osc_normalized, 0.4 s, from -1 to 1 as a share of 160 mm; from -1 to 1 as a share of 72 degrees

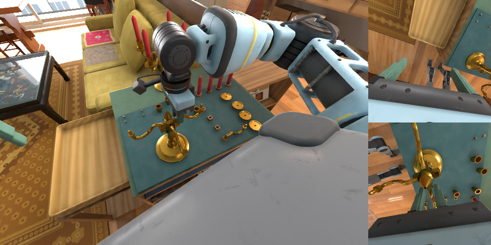R 433 -163 202, 1 0 -100, 99 -10 1, 22. L 473 224 305, 0 0 -100, 0 -100 0, 110. Base. Head -32 54. Camera 197 -39 533, 50 -31 -81, -53 -85 0

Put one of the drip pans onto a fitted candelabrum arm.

[0.023, -0.256, 0.239, 0.005, 0.006, -0.129, 0.42, 0.000, 0.000, 0.000, 0.000, 0.000, 0.000, -1.00, 0.000, 0.000, 0.000, 0.000, 0.000]
